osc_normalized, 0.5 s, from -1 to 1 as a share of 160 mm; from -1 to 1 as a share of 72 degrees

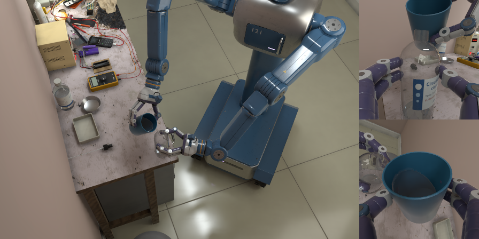R 654 -305 184, 78 10 -62, 54 -62 58, 66, tips 0 -43 145, 12 41 147, -12 41 147. L 650 -227 111, 27 -96 6, -96 -27 0, 50, tips 0 34 145, 12 -33 146, -12 -33 146. Camera 1338 167 1507, -49 -22 -84, -43 90 1

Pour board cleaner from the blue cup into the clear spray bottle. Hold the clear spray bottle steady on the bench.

[-0.003, 0.022, 0.001, -0.030, -0.001, -0.004, 0.18, 0.000, 0.000, 0.000, 0.000, 0.000, 0.000, 0.000, 0.000, 0.000, 0.000, 0.000, 0.000, 0.000, 0.000, 0.000, 0.44, 0.000, 0.000, 0.000, 0.000, 0.000, 0.000, 0.000, 0.000, 0.000]
